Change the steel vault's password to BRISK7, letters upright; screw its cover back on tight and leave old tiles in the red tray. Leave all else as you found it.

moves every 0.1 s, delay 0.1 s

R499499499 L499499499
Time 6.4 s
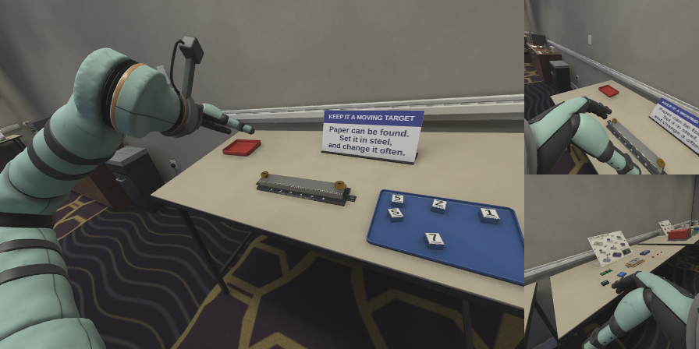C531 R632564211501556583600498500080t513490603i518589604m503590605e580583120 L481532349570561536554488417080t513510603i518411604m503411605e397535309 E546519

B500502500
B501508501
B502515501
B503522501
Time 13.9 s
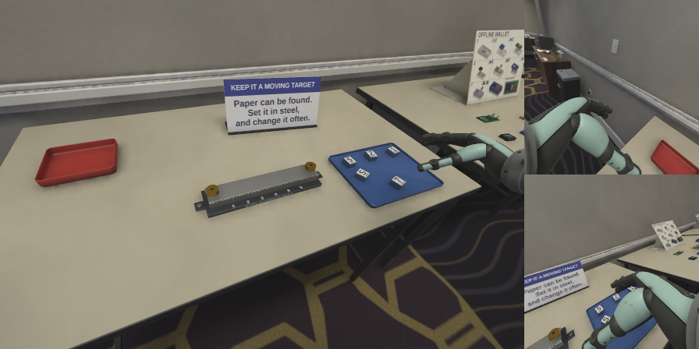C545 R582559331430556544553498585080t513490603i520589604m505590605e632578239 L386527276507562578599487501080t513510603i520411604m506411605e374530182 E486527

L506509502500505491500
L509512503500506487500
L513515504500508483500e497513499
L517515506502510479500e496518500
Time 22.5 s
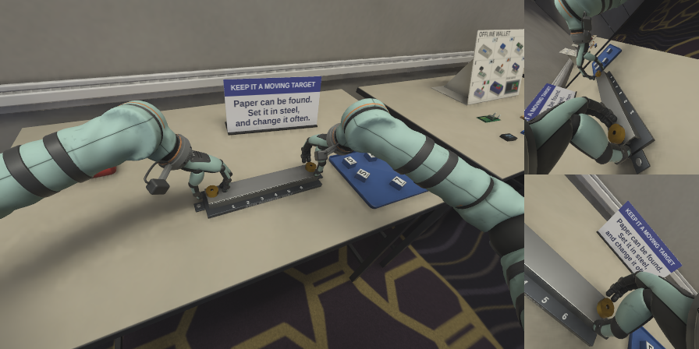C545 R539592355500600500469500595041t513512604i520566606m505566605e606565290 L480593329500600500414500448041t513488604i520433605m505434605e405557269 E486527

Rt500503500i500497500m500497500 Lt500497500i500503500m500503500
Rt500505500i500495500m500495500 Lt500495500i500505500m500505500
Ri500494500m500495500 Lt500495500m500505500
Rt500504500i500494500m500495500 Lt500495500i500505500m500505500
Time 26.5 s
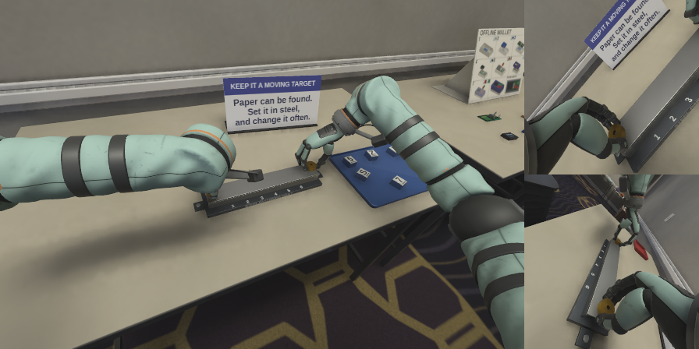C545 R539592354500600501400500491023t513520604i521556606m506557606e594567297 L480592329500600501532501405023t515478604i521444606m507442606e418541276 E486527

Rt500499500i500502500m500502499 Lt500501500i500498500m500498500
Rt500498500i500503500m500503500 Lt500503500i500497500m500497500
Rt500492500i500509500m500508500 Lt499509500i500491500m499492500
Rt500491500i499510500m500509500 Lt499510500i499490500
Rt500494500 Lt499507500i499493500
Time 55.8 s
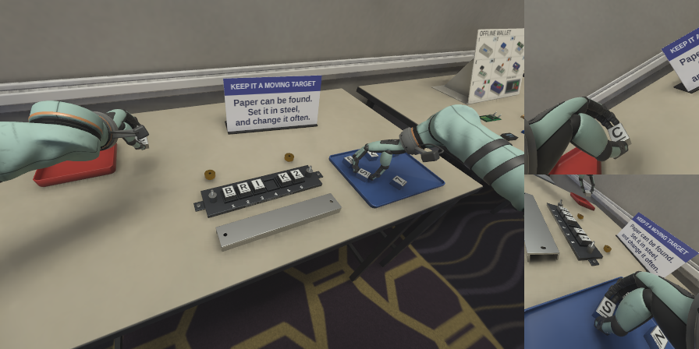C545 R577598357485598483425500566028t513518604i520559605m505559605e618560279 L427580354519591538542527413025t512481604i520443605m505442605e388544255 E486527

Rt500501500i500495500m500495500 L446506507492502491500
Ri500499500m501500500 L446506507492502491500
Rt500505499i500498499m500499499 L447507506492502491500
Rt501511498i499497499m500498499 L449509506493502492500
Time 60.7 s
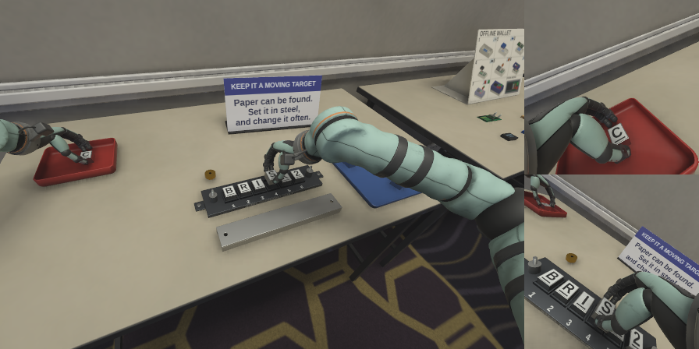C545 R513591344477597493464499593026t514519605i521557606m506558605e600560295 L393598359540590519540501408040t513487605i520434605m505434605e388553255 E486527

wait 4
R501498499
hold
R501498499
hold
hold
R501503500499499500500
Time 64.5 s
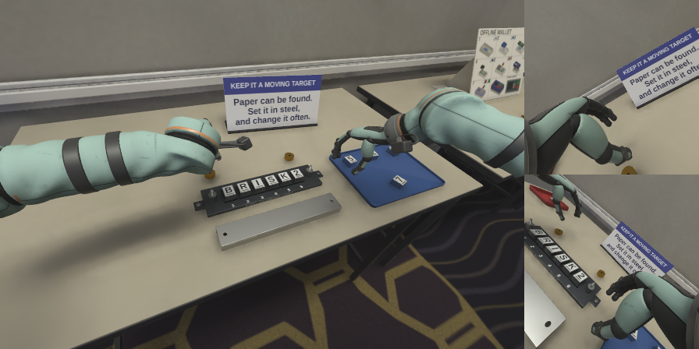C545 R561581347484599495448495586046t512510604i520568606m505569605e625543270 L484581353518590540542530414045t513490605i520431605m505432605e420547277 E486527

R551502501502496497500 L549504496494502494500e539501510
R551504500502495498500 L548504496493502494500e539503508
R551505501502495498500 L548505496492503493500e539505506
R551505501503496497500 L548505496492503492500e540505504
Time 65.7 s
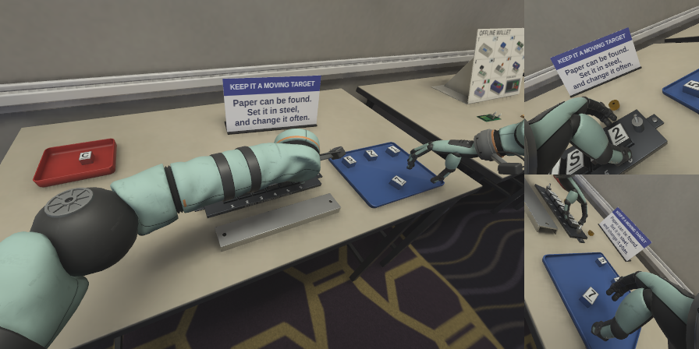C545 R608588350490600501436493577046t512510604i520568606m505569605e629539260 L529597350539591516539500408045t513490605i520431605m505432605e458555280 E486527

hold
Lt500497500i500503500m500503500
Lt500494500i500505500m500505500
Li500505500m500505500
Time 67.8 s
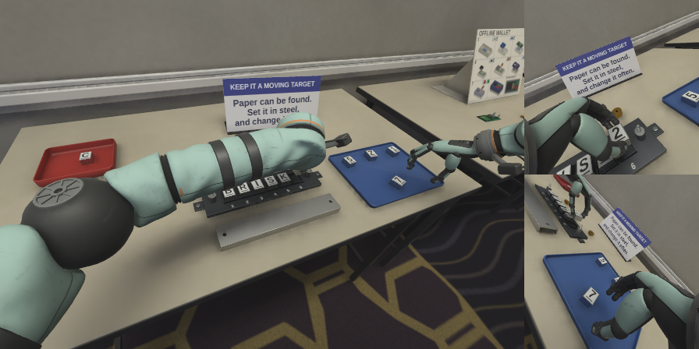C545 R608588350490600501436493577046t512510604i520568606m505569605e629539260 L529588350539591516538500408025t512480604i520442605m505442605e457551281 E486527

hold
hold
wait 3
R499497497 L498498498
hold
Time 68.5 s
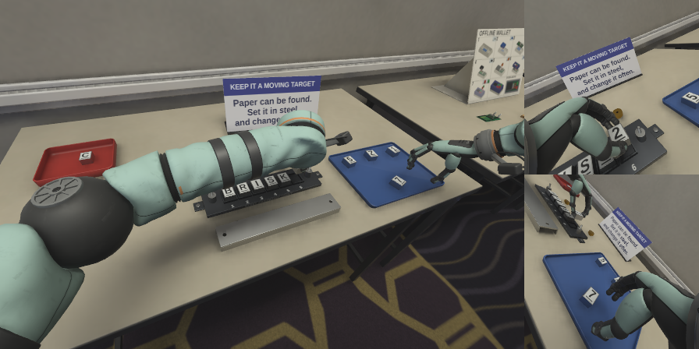C545 R608588350490600501436493577046t512510604i520568606m505569605e629539260 L529588350539591516539500408025t512480604i520442605m505442605e457550281 E486527

L498498498
R499498497
hold
R498499497 L498497499
R492501499496500502500 L495490499501500500500
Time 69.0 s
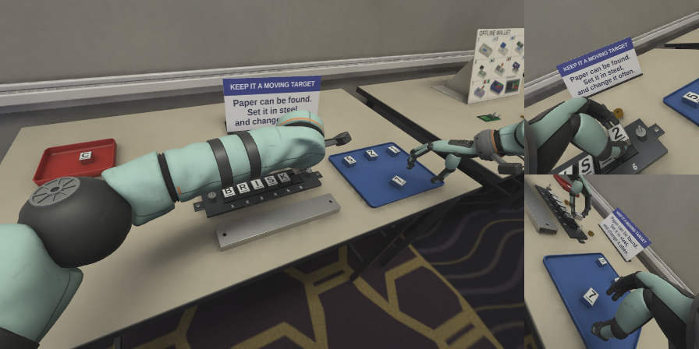C545 R608588350490600501436493577046t512510604i520568606m505569605e629539260 L529588350539591516538500408025t512480604i520442605m505442605e457550281 E486527

R484503501492500504500 L489484498502499501500
R479509503491500505500 L474486498504499503500e478492503
R479515503491500504500 L459490499506498505500e465493503
R486517502494500502500 L451492499507498507500
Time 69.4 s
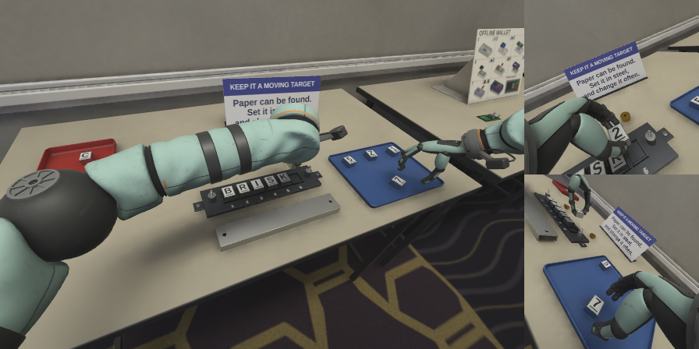C545 R601592351484598489437498577046t512510604i520568606m505569605e626547267 L520583350535591521540506408025t512480604i520442605m505442605e446547282 E486527

R495516499t500503500i500497500m500497500 L449492499507498507500
R500509498t500505500i500495500m500495500 L450491498507497507500
Rt500505500 L450492498507497507500
Rt500505500i500494500m500495500 L450493499507498507500e463497492
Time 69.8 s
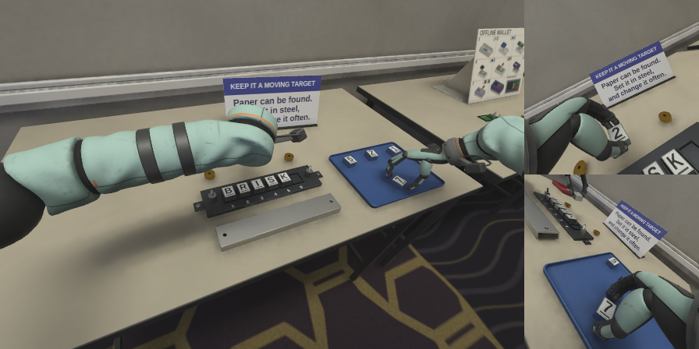C545 R599598351483598486437500577038t512514604i520564606m505565605e626551268 L496580351524591534542522412025t512480604i520442605m505442605e428546280 E486527

R499498498t500504500i500494500m500495500 L449494500506498506500e464496490
Rt500504500i500494500m500495500 L449494500505498505500e464498487
Rt500504500i500494500m500495500 L449495499504498504500e465499485
Rt500504500i500494500m500495500 L449496499503499504500e466499483
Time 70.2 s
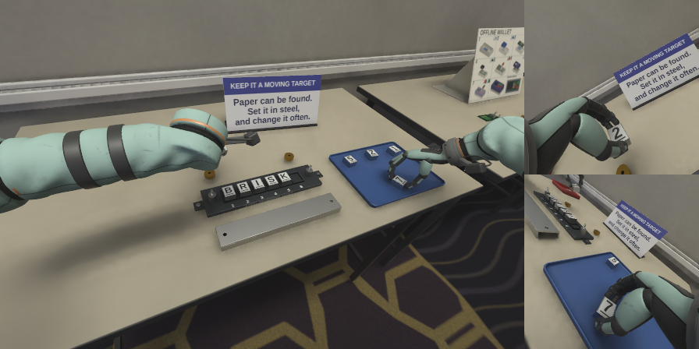C545 R599598351483598486437500577029t513517605i520559606m505560605e626550267 L476578351517590541542531415025t512480604i520442605m505442605e412545274 E486527

Rt500499500i500499500m500495500 L449497500503499503500e467500481
Rt500504499i499497499m500499499 L449497500e469500480
Rt501509498i499496498m500498498 L449499500e470499478
Rt501514497i499495498m500498498 L449500500499500498500e472498477
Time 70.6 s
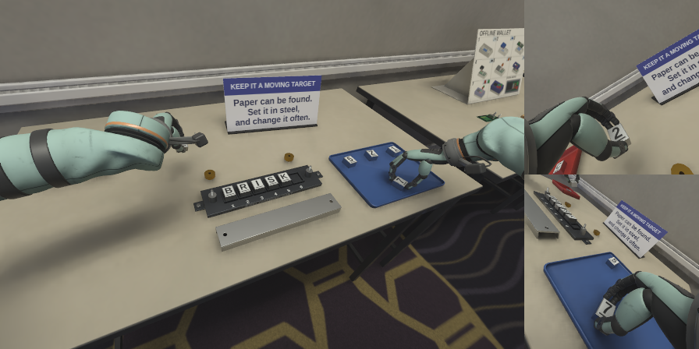C545 R599598351483598486437500577027t512517605i520556606m505557605e627550268 L454577352513589544542536416025t512480604i520442605m505442605e397544264 E486527

Rt501512498m500497499 L449500500498500497500
Ri499494499m500496499 L449501501496500497500
R500496498 L448502501495501496500
R500489498m500495499 L448503500495501494500
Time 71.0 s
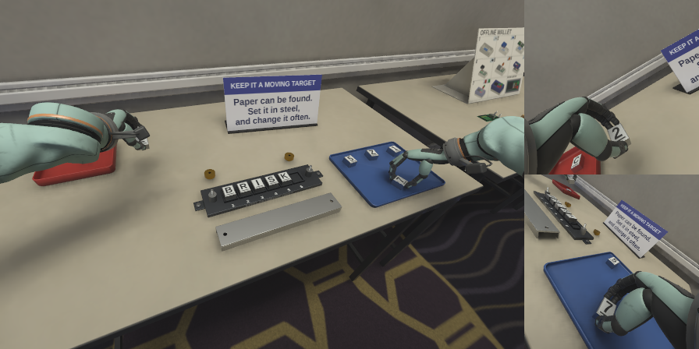C545 R599598351483598486437500577026t513519604i520557605m505558605e627550267 L431578352517590540543530415025t512480604i520442605m505442605e386543253 E486527

R499481498 L448505500495501494500
R499478498 L448504501494502493500e492496488
R499479499 L448505501493502493500e496496493
R500486499 L449505501493502494500
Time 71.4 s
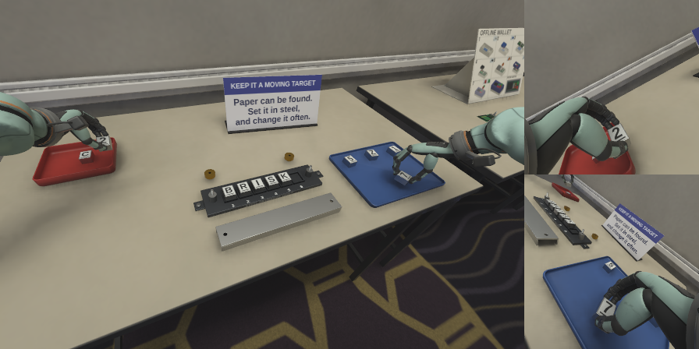C545 R599590351483598486437500577026t513519604i520557606m505558605e627547268 L406582353529591530543516411025t512480604i520442605m505442605e382542247 E486527

L450506501493502494500
L454509501494502494500
L461514500495501495500
L475519499497501497500
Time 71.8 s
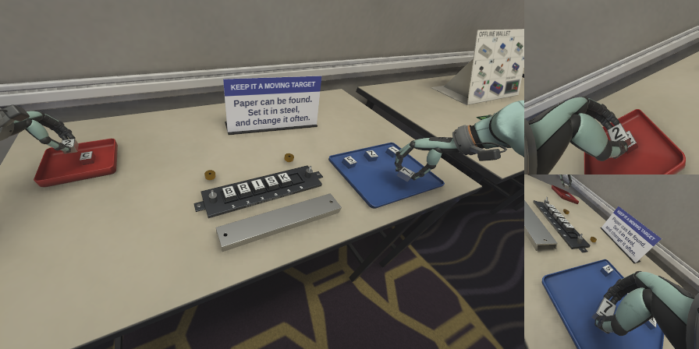C545 R599589351483598486437500577026t513519604i520557606m505558605e627547268 L388586354537590521542504409025t512480604i520442605m505442605e383546249 E486527

L488522498
L496522498500500500500
L500518498t501492498i499504499m500503499
L501510499t500497500i500501500m500501500
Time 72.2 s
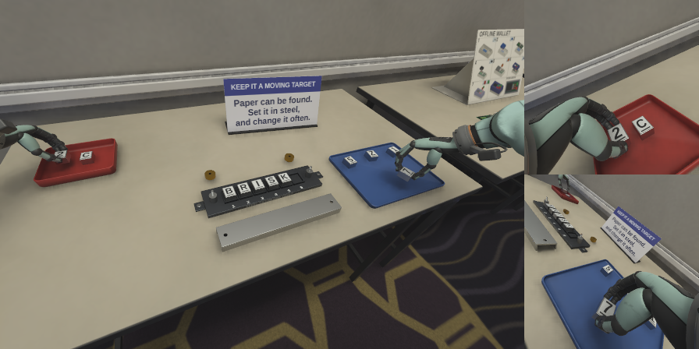C545 R599589351483598486437500577026t513519604i520557606m505558605e627547268 L383597354540590519541502409025t512480604i520442605m505442605e384552250 E486527

Lt500501500i500499500m500499500
Lt500501500i500499500m500499500
Lt500502500i500498500m500498500
Lt500502500i500498500m500497500
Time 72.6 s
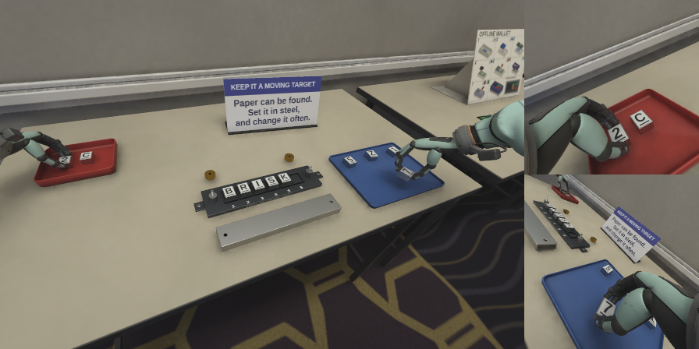C545 R599589351483598486437500577026t513519604i520557606m505558605e627547268 L383598354539590519541502409029t512482605i520441605m505440606e384553250 E486527

Lt500505500i500494500m500494500
Li500494500
hold
Lt501502500
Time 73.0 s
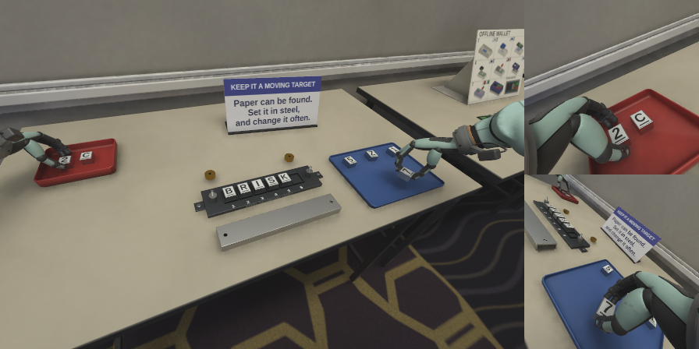C545 R599589351483598486437500577026t513519604i520557606m505558605e627547268 L383598354539590519541502409039t512487605i520434605m505434606e384553250 E486527

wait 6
L501498498
hold
hold
R497488498501501500500
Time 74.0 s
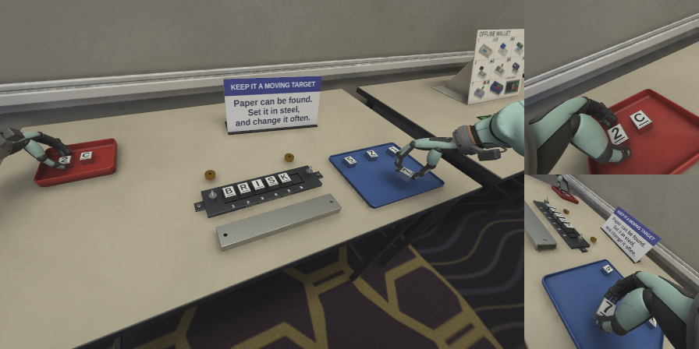C545 R599589351483598486437500577026t513519604i520557606m505558605e627547268 L383598354539590519541502409040t513487605i520434605m505434606e384553250 E486527

R493479498502502500500
R478479497507503499500
R463483497511506497500
R455486496513507496500
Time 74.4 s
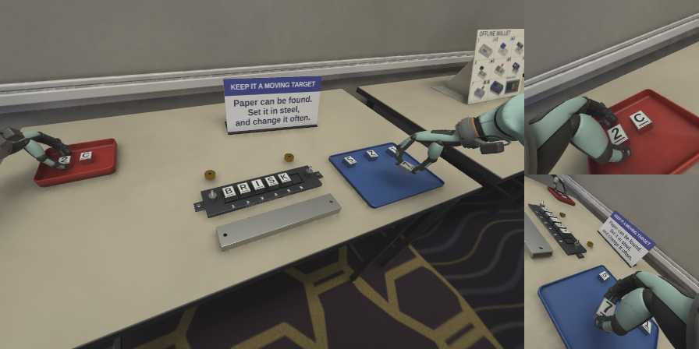C545 R593583352484599494440496580026t513519604i520557606m505558605e628539264 L383598354539590519541502409040t513487605i520434605m505434606e384553250 E486527

R452487495514507497500
R451490495512507498500
R451492496509506499500
R451494498504506500500 L501498499
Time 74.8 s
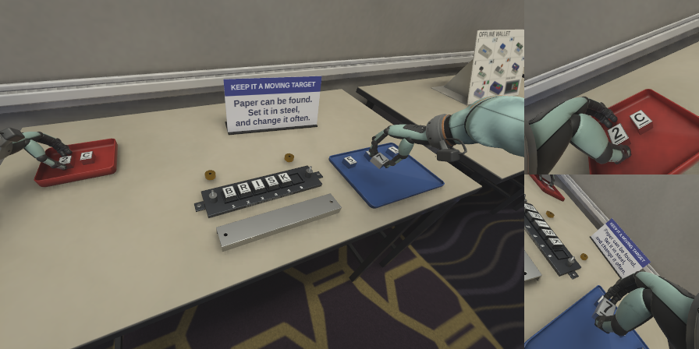C545 R569578351490599514449483584026t513519604i520557606m505558605e627536264 L383598354539590519541502409040t513487605i520434605m505434606e384553250 E486527

R451497499500507501500
R451500500496507503500
R452503500491506504500
R453506500488505505500
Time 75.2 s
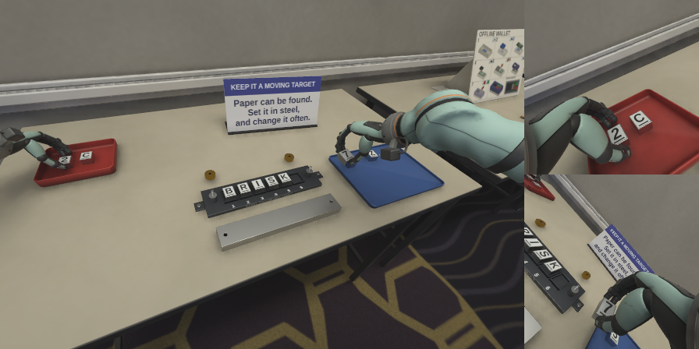C545 R551579351489599511457486589026t513519604i520557606m505558605e620548279 L383598354539590519541502409040t513487605i520434605m505434606e384553250 E486527

R454508500487505505500
R462512499489505504500
R472515499492503504500
R485517499495502503500
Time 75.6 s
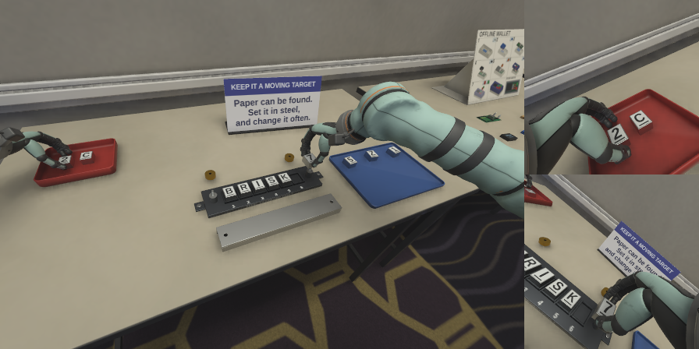C545 R531585351483598493465501594026t513519604i520557606m505558605e608555290 L384598354539590519541502409040t513487605i520434605m505434606e384552250 E486527

R496516499
R500510499500500500500
R501502499
hold
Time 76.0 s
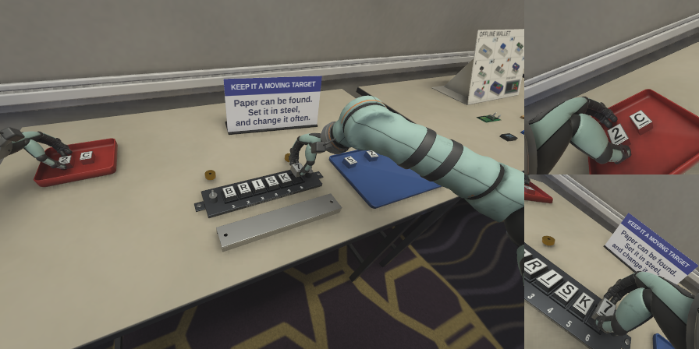C545 R529590351482598491466502594026t513519604i520557606m505558605e607558291 L383598354539590519541502409040t513487605i520434605m505434606e384552250 E486527

hold
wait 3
R501498500
R502498500
hold
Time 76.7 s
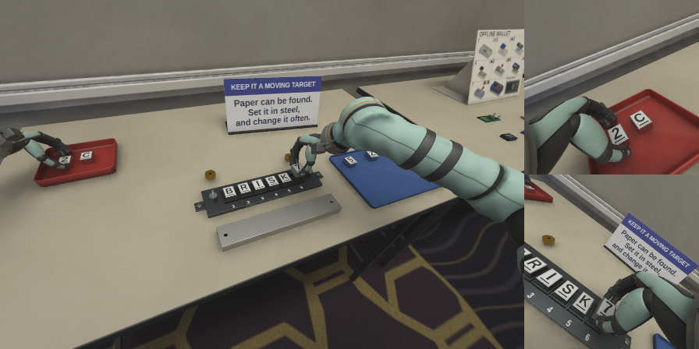C545 R530590351482598491466502594026t513519604i520557606m505558605e607558291 L384598354539590519541502409040t513487605i520434605m505434606e384552250 E486527

hold
hold
R500503499
R500507499
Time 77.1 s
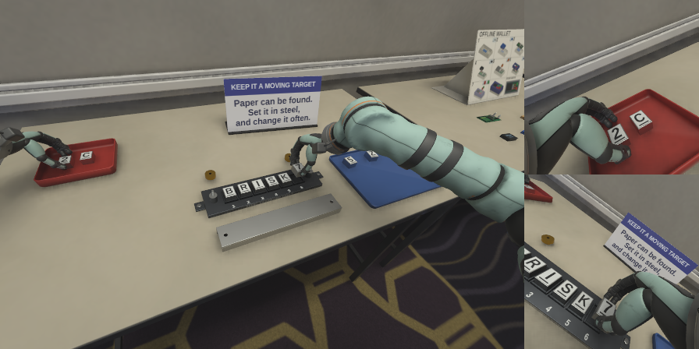C545 R530591351482598491466502594026t513519604i520557606m505558605e607558291 L383598354539590519541502409040t513487605i520434605m505434606e384552250 E486527

R500508499
R500507499
R500506499
R500505499
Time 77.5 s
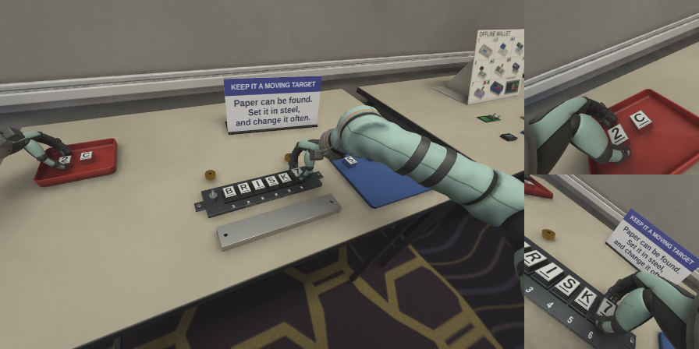C545 R530595351482598491466502594026t513519604i520557606m505558605e607560290 L384598354539590519541502409040t513487605i520434605m505434606e384552250 E486527

hold
R501500498
hold
hold
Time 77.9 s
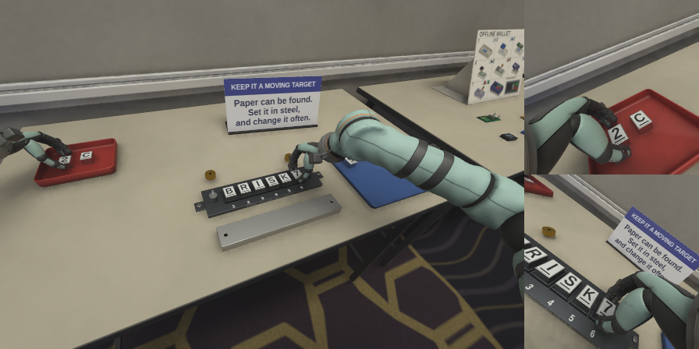C545 R530596351482598491466502594025t513519604i520557606m505558605e607561290 L384598354539590519541502409040t513487605i520434605m505434606e384552250 E486527

Rt500508499i500496499m499496499 L501486498
Rt500503500i500498500m500499500 L503474497t500502500i500498500m501497500
Rt500499500i500501500m500501500 L515468492502499503500t500508500i500492500m501492500
Rt500499500i500501500m500501500 L529469487505499506500t500512500i500488500m500488500
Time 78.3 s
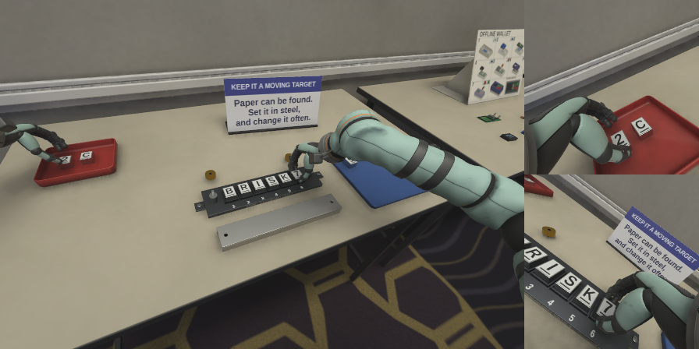C545 R530596351482598491466502594027t512518605i520558606m505559606e607561290 L386589352538590521542503409045t513490605i520432605m506431606e382547247 E486527

Rt500498500i500502500m500502500 L540477482506498508500i500490500
R500498499t500498500i500502500m500502500 L548487479507498510500
Rt500495500i499507500m500506500 L552491477508498510500
R500497500t500492500i500510500m500508500 L552492478507498509500
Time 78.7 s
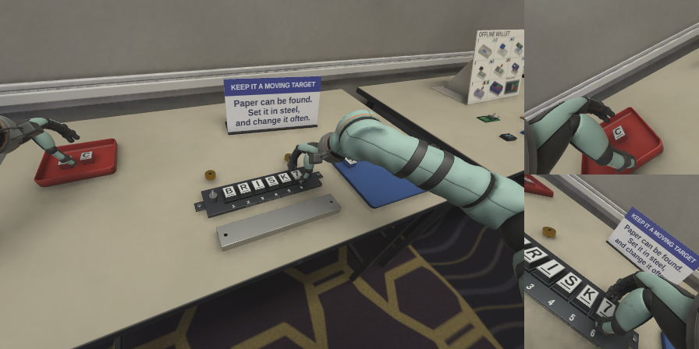C545 R530596351482598491466502594033t512516605i520561606m505562606e607561290 L405583345523592532543520412064t513499605i520422606m505422606e378540240 E486527

R500490499t501494500i500508500 L551492478507498508500e503498506
R501482498501499500500t501500500i500500499m500500499 L551493478506499507500
R506475491502499501500t500497499i500502499m500503499 L551495479503499505500
R511471482503500503500t500492500i500508500m500508500 L550497479
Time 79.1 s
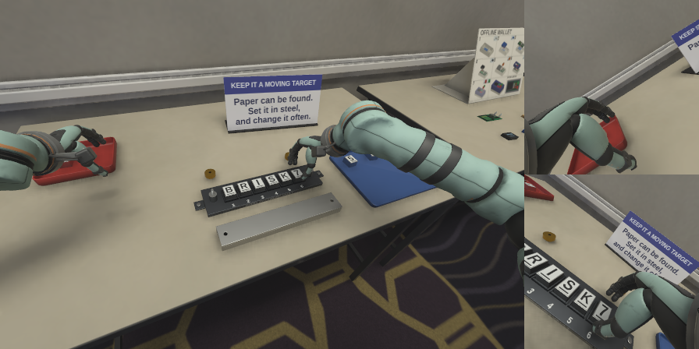C545 R531589349481598493465500594043t513511605i520567605m505567605e609557289 L427580335512591540542532415065t513500605i520422606m505422606e380539243 E486527

R517480472503499507500t500489500i500512500m500512500 L550499478
R522492466501498509500 L550500479498501499500
R523501466496498510500 L550502479497502497500e519501525
R521505470493498511500 L549503480496502496500
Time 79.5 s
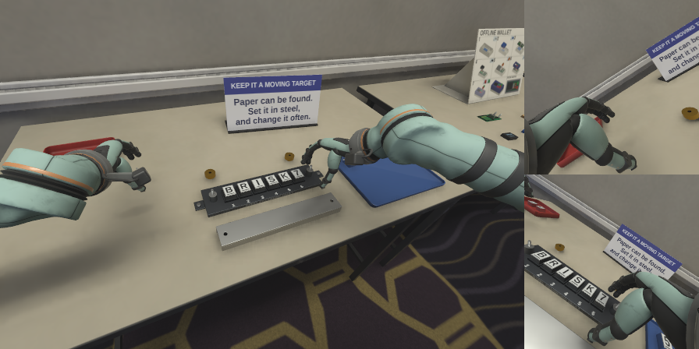C545 R540585335468594491463496593065t513501605i520578605m505578605e622549275 L452581326515591538542529414065t513500605i520422606m505422606e387541254 E486527

R516505477493498509500 L548504480495502495500
R510504485494498506500 L548504480494502493500
R504501492496499503500 L547505480493502492500
L547505480493502492500
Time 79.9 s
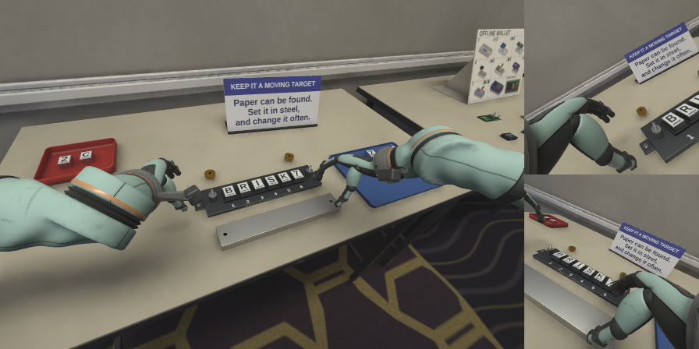C545 R543587330461591484462499592066t513500605i520579605m505579605e627543267 L471583318524592530542518411065t513500605i520422606m505422606e398542265 E486527

L547506480493503491500e529502520
R500498499 L545506480492503490500
L535505484493502492500
L524503489496502494500
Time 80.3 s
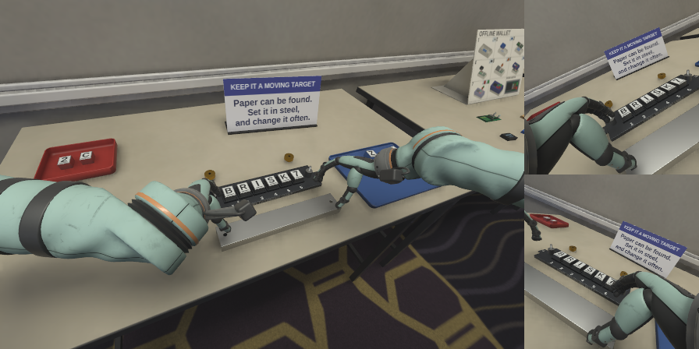C545 R543587330461591484462500592066t513500605i520579605m505579605e626543267 L492587310537591518540502408065t513500605i520422606m505422606e410543273 E486527

L512501494498501497500
L504499497
L501498498
L500498498500501499500
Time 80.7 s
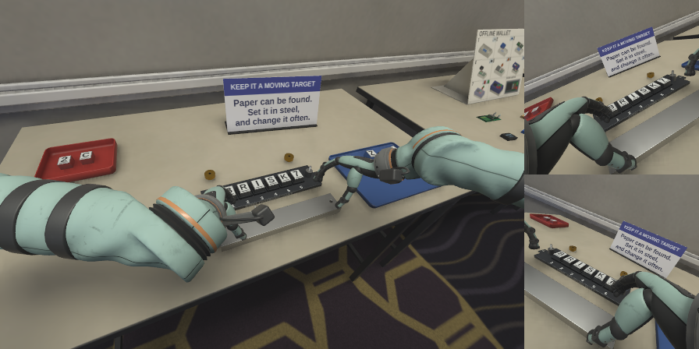C545 R543587330461591484462500592066t513500605i520579605m505579605e626543267 L494587309539591517539500408065t513500605i520422606m505422606e412544274 E486527

hold
L499499499500500500500
hold
hold
R500499498 L499498499
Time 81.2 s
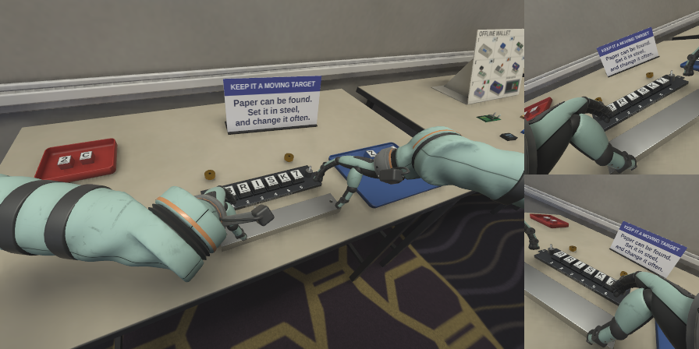C545 R543587330461591484462500592066t513500605i520579605m505579605e626543267 L494587309539591517539500408065t513500605i520422606m505422606e412544274 E486527

R499499498
hold
L499499499
hold
hold
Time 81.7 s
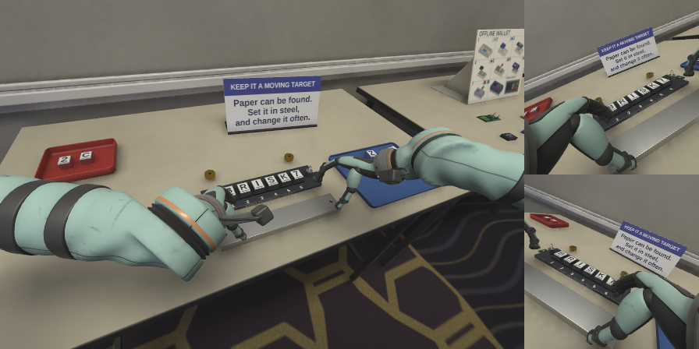C545 R543587329461591484462500592066t513500605i520579605m505579605e626543267 L494587309539591517539500408065t513500605i520422606m505422606e412544274 E486527

R500505498 L499506499
R501513498 L499514499
R500519498 L499519499
R500521498 L499521499500501500500
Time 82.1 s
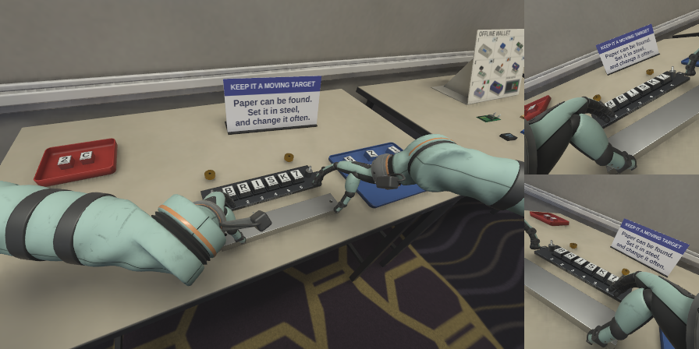C545 R543593329461591484462500592066t513500605i520579605m505579605e627546267 L494593309539591517539500408065t513500605i520422606m505422606e412549274 E486527

R500518498 L499519498
R500514499 L499515498
R500507499 L500507499
R500502498 L500501499
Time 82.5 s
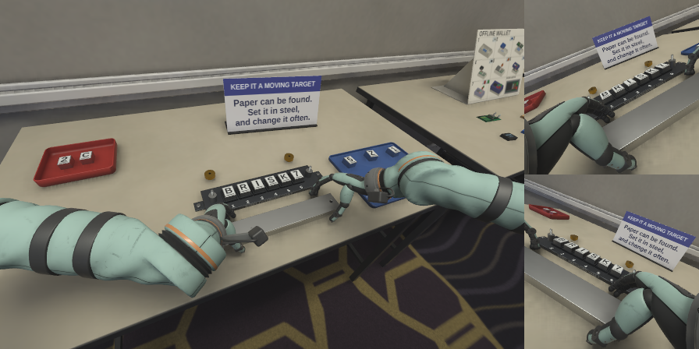C545 R544600329461591484462500592066t513500605i520579605m505579605e627550268 L494600309539591516538500407065t513500605i520422606m505422606e412554274 E486527

R499499498500500500500
Rt500502500i500497500m500497500 Lt500497500i500502500m500502500
R500498499t500504500i500495500m500495500 Lt500495500i500504500m500505500
R500498499t500504500i500495500m500495500 Li500504500
